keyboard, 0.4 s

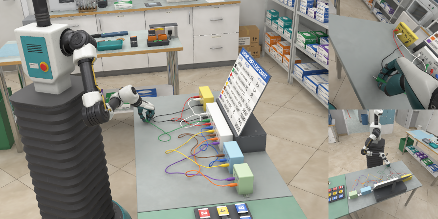R -155 949 1825, -4 100 6, 82 0 57, 7, tips 15 36 124, 24 58 125, 6 59 125, -10 40 64, -21 40 57. Base. Camera 969, -3 44 90, 100 6 0

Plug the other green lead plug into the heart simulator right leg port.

> d22 r40 w10 k1 e12 x7 thumb -1 -1 0 ring 0 0 -4 little 0 0 -3
